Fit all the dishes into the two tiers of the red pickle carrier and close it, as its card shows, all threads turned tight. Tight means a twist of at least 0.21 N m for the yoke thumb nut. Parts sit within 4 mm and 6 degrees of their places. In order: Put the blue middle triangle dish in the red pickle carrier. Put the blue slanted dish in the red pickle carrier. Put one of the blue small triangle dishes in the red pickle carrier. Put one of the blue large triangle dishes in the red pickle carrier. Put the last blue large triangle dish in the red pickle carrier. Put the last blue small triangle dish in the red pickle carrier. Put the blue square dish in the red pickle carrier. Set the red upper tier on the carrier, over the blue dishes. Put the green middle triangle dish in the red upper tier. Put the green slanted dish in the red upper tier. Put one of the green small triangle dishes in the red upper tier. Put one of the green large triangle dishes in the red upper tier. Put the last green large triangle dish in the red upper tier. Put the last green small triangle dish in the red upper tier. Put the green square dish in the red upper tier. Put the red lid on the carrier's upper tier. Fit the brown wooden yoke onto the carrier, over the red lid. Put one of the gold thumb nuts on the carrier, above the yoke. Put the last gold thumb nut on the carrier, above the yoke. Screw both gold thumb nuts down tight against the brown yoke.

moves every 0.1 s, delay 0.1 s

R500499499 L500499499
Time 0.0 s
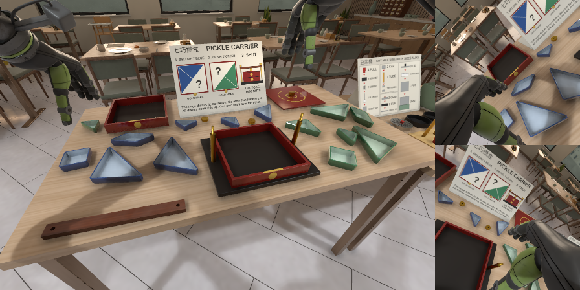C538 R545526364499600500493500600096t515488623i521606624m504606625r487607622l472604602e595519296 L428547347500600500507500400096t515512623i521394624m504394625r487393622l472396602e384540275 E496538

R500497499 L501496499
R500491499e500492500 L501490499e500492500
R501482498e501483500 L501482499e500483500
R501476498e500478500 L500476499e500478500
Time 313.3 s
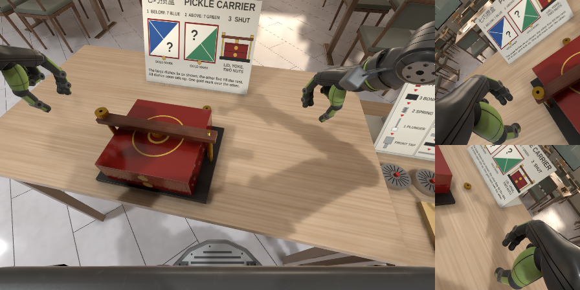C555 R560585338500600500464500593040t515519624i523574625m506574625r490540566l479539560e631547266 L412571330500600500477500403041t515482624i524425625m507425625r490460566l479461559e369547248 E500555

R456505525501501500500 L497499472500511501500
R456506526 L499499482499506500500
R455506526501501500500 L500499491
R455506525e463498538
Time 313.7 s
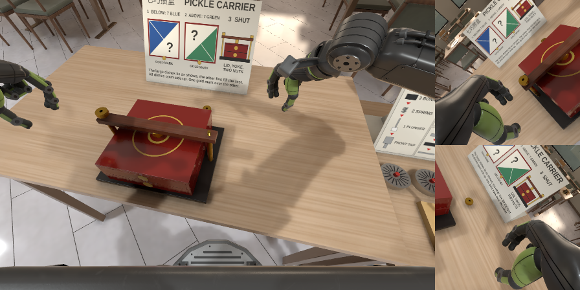C555 R540588350500600500466500594040t515519624i523574625m506574625r490540566l479539560e619546287 L410571320499600500462500407041t515482624i524425625m507425625r490460566l479461559e368550236 E500555

R456507525e461497534 L501499500500500500500
R456508525501501500500
R456509524
R458511524
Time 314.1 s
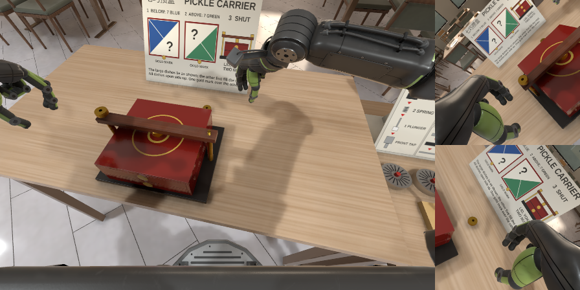C555 R520591361500600500467500594040t515519624i523574625m506574625r490540566l479539560e601545303 L410570320500600500462500407041t515482624i524425625m507425625r490460566l479461559e368550236 E500555

R458515524501501501500
R460519523
R463523521501501500500e457512513
R469527517e463511509
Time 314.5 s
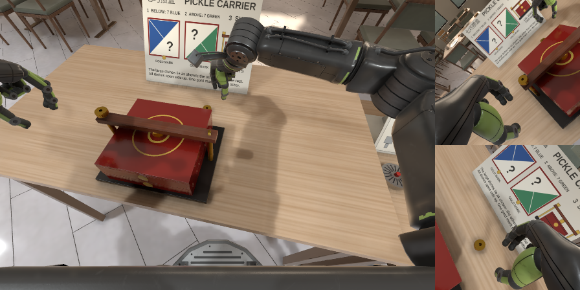C555 R502599371500600500468500595040t515519624i523574625m506574625r490540566l479539560e582549312 L411570320499600500462500407041t515482624i524425625m507425625r490460566l479461559e368550236 E500555

R478530512
R488528508
R496523504
R500516501
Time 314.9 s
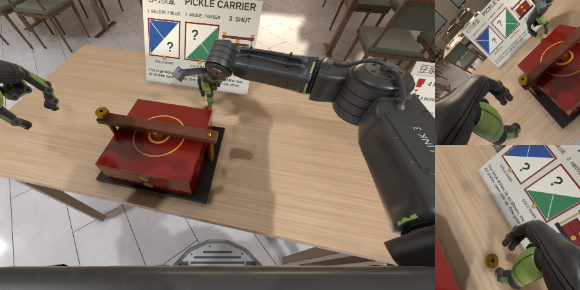C555 R493612377500600500468500595040t515519624i523574625m506574625r490540566l479539560e569556315 L411571320500600500462500407041t515482624i524425625m507425625r490460566l479461559e369550236 E500555

R501507499
hold
hold
hold
hold
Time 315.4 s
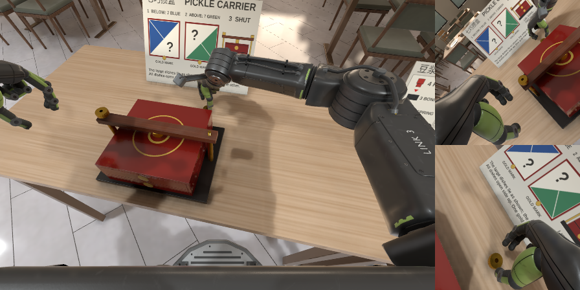C555 R492615377500600500468500595040t515519624i523574625m506574625r490540566l479539560e568558315 L411571320500600500462500407041t515482624i524425625m507425625r490460566l479461559e368550236 E500555

L502499499
R502498499
L502498498
hold
hold
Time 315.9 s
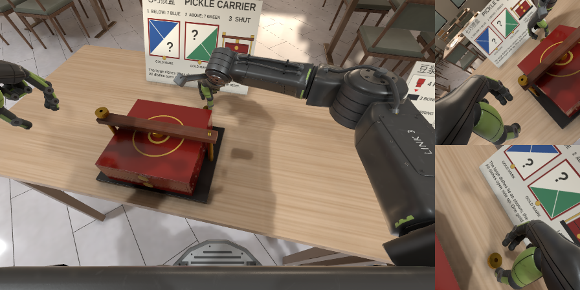C555 R493615377500600500468500595040t515519624i523574625m506574625r490540566l479539560e568558315 L411570320500600500462500407041t515482624i524425625m507425625r490460566l479461559e368550236 E500555

R500507496 L501499499
R499515494
R499516496499500501500
R500512498
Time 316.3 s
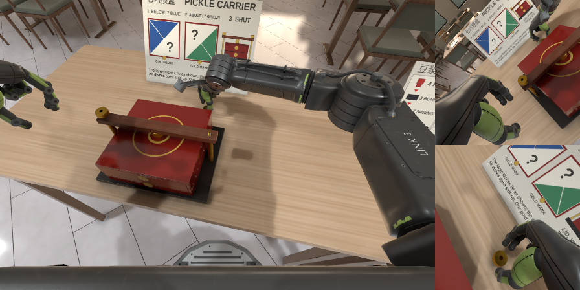C555 R492619376500600500468500595040t515519624i523574625m506574625r490540566l479539560e568560315 L411570320500600500462500407041t515482624i524425625m507425625r490460566l479461559e368550236 E500555

R501506499500500500500
R501501499
hold
hold
Rt500506500i500496500m500495500
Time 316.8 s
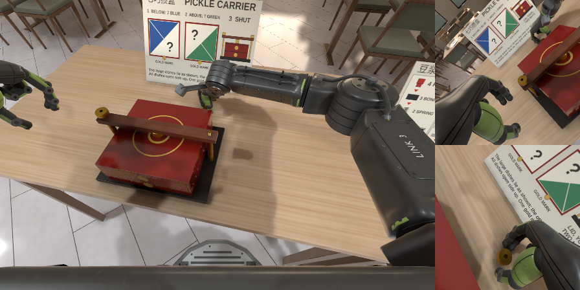C555 R492622375500600500468500595040t515519624i523574625m506574625r490540566l479539560e568562315 L411570320500600500462500407041t515482624i524425625m507425625r490460566l479461559e368550236 E500555

hold
Ri500496500m500495500
Rt500504500i500496500m500495500
Rt500504500m500495500
